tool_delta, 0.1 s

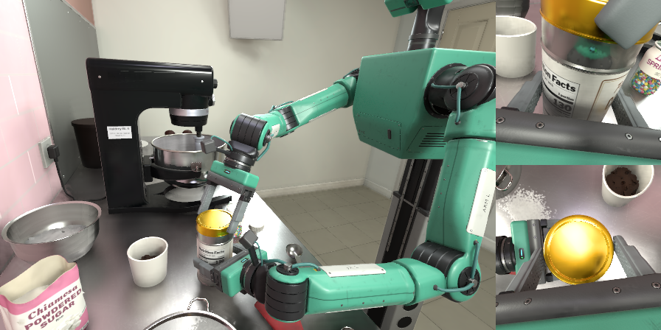R -53 302 487, -31 89 -34, -75 -1 67, 88. L -57 398 484, -69 21 69, 71 0 70, 82. Camera 454, 2 33 94, 100 -5 0

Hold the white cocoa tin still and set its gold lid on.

R498500503500500500490 L501500500500500500490
